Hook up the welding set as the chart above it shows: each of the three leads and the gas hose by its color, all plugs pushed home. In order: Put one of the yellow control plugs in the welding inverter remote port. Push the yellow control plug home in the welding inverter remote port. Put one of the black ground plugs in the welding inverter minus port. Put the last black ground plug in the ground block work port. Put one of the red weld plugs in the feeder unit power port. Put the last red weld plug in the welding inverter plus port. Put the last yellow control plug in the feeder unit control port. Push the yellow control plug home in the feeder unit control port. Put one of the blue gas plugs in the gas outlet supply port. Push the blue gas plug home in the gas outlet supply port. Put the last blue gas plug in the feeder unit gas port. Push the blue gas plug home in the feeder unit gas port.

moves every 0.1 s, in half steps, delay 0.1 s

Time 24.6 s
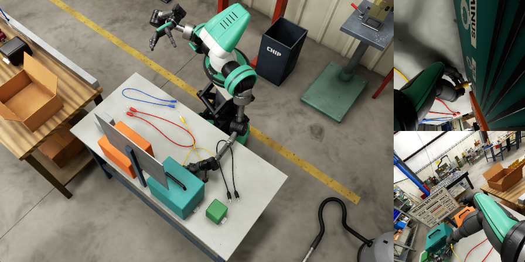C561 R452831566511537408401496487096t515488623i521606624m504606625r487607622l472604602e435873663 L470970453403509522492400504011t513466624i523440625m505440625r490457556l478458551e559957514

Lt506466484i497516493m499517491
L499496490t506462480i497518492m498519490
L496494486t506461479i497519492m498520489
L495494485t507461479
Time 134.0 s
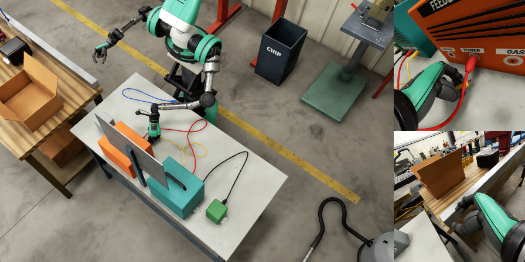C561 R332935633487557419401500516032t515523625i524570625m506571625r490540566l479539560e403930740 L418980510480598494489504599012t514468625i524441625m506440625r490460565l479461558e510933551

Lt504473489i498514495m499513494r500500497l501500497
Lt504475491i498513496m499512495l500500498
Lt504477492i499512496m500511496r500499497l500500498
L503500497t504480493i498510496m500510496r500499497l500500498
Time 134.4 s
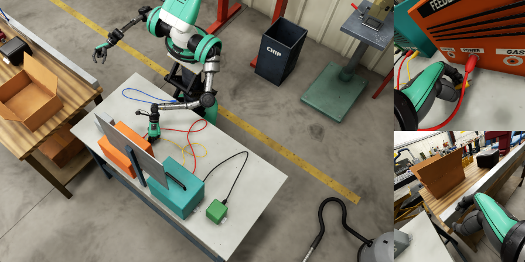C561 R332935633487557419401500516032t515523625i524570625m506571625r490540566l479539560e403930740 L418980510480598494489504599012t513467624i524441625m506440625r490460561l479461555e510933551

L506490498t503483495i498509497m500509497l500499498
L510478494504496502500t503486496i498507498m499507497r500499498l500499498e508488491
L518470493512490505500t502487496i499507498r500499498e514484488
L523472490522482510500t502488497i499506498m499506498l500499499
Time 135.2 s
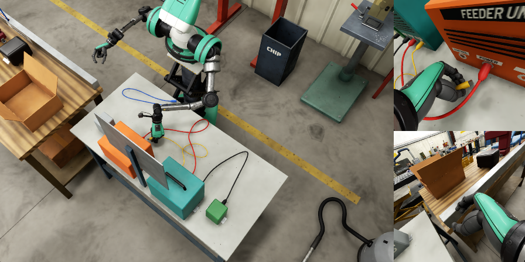C561 R331935633487557419401500516032t515523625i524570625m506571625r490540566l479539560e403930740 L423974508471595508475484596014t514469625i524441626m506440626r490458557l478459552e514931549

L523492493530476514500r500501502l501501502
L522494495529476515500t501493499i499503499m500503499r500501502l500501502
L520494496529478515500t501494499r500501502l500501502
L520496496530478514500r500500502
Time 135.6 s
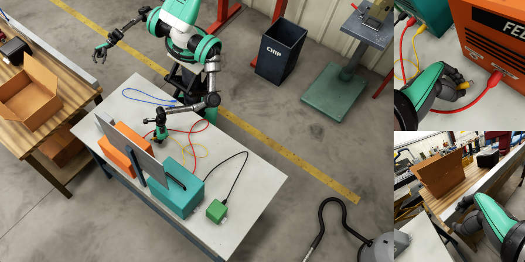C561 R331935633487557419401500516032t515523625i524570625m506571625r490540566l479539560e403930740 L428973507459588521462462584014t514470625i524441626m507440626r490459559l479460554e517932550

L520496496530476514500l500500501
L521496497530476514500i500502499m499502499r500500502l500500501
L521498497529476515500t501495499l501500502
L520498499529476515500r500501502
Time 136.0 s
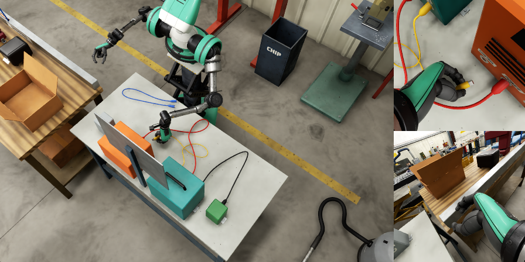C561 R331935633487557419401500516032t515523625i524570625m506571625r490540566l479539560e403930740 L431971506445578531454442567014t514470625i524441626m507440626r490459562l478460556e520933550

L518498500530476514500
L518498500527478513500t501494499
L516500500525482513500m500503499
L513500500519486510500t501493498i499503499r500500499e513500502
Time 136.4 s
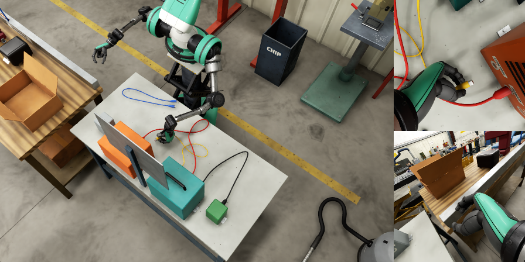C561 R331935633487557419401500516032t515523625i524570625m506571625r490540566l479539560e403930740 L435971506432565535452425546014t514470625i524441626m506440626r490460564l479460557e523934552

L508500501514490507500t501494498
L504498499507494502500
L503500500503498500500t501493498
L500498500t502490498i499505499m500505498r499499499l500500499
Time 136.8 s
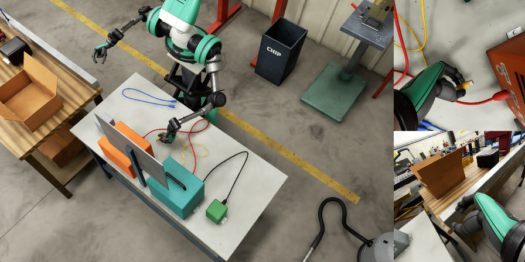C561 R331935633487557419401500516032t515523625i524570625m506571625r490540566l479539560e403930740 L436971506426558536453419534014t514469625i524441626m506440626r490460563l479460557e525935552

Lt502488497i499506499m500506498r500500497l500500498
Lt502487496i499506498m500506497r500500497l500500498
Lt501489497r500500497l500500498
L492498494t501491498i499504499m500504498l500499498
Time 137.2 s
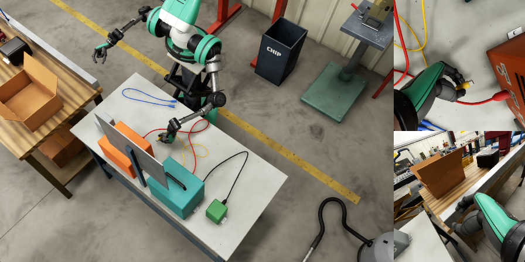C561 R331935633487557419401500516032t515523625i524570625m506571625r490540566l479539560e403930740 L436970506426558536453419534013t514469625i524441626m507440626r490460561l479460556e525935552

L479498479i499504499r500499499
L469498466t502490498i499505499m499505499r500499499l500499498
L465496462r500499499
L466496463499500498500t502491497i499504498m499505498
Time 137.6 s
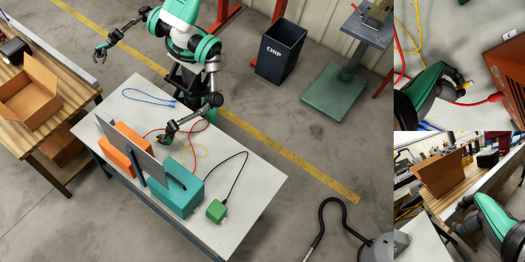C561 R332935633487557419401500516032t515523625i524570625m506571625r490540566l479539560e403930740 L433970503427558536453419534013t514469625i524441626m507440626r490459559l478459553e519933551

L466496463t501492498m500504498l500500501
L473496468499500498500i499503499r500500501
L483498480t501491498i500504499r500500502l501501502
Lt501487496i499506498m500506497r500500501l501500500
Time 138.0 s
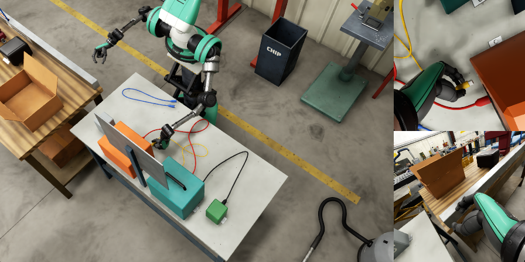C561 R331935633487557419401500516032t515523625i524570625m506571626r490540566l479539560e403930740 L426970495427558536452419534014t514469625i524441626m506440626r490458558l478459553e508929548

Lt501490497i499505498m500505498r499499499
L500498500t501491498i499504499
Lt502490498i499505499l500500499
Lt502488497m499506498r500500499l500500499
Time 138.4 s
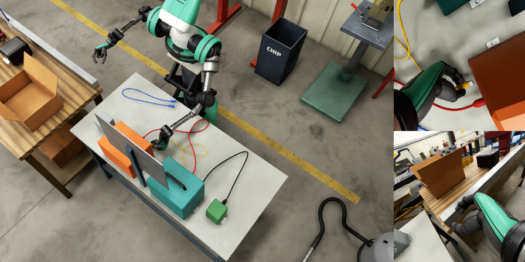C561 R331935633487557419401500516032t515523625i524570625m506571625r490540566l479539560e403930740 L426970494427558536452419534013t514469625i524441625m507440626r490458559l479459553e507928548

Lm499505498r500500498
L500500500501498502500t501491498i500504499r500500499
L500500497504494505500t501493498i500503499m500504499r500500501
L499500493505490509500l501501501
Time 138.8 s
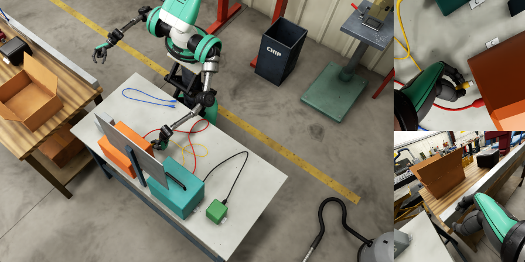C561 R331935633487557419401500516032t515523625i524570625m506571625r490540566l479539560e403930740 L425970494427558536452419534013t514469625i524441626m506440626r490458557l478459552e507928548

L498500491m500503499r500501502l501501502
L498500494t501494498r500501502
L497498497t501494499r500501502l500500502
Lt501492498m500504498
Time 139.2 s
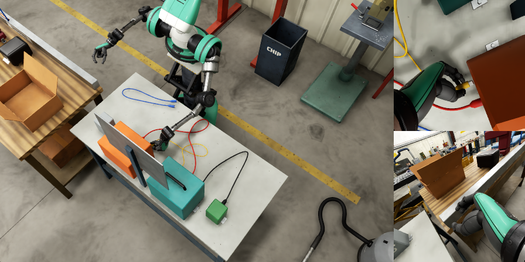C561 R331935633487557419401500516032t515523625i524570625m506571625r490540566l479539560e403930740 L425970493423554534454416530014t514469625i524441626m506440626r490459560l479460554e507928548

Lt501491498i499504499m500505498
Lr500499499l500500499
Lm499504498
L499500498
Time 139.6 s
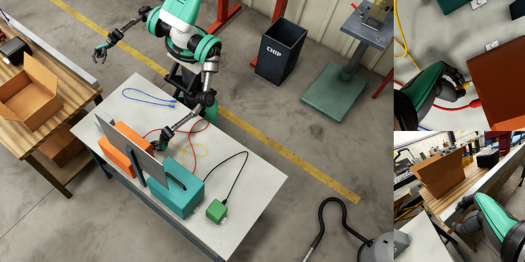C561 R331935633487557419401500516032t515523625i524570625m506571625r490540566l479539560e403930740 L425970493423555534454417530014t514469625i524441626m507440626r490459561l478460555e506928548

L496500495t501492498i499503499
L495500494
L496500495t502489497i499505498m500505498
L497500497t503480493i498510496m500509496
